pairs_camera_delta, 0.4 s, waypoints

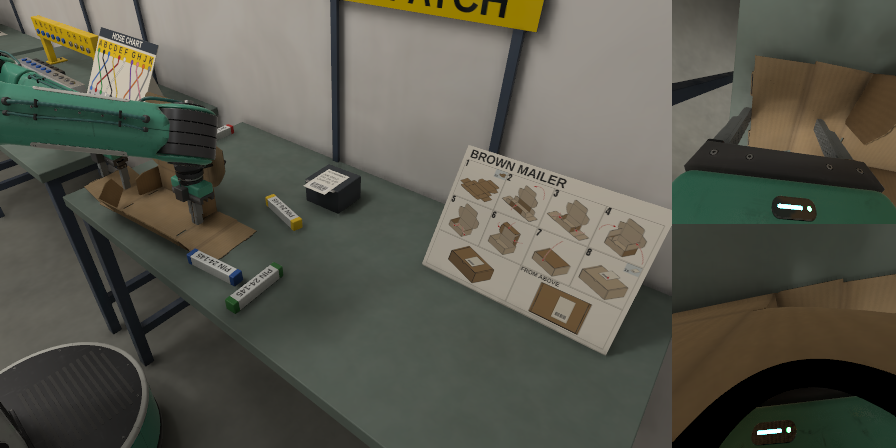R -379 -14 1279, -3 84 54, 82 33 -47, 3. L -665 -137 1413, -6 78 62, 82 39 -41, 93. Base. Camera 758, -1 -81 -59

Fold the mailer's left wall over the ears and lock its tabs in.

R: position x=-1 y=+9 z=+6 rotation rx=-0.4 ry=-1.0 rz=+0.0 grip=+2 | L: position x=+11 y=-23 z=-24 rotation rx=-6.8 ry=+7.4 rz=-9.8 grip=-39 | base forward=+0 left=+0 turn_left=+0.0
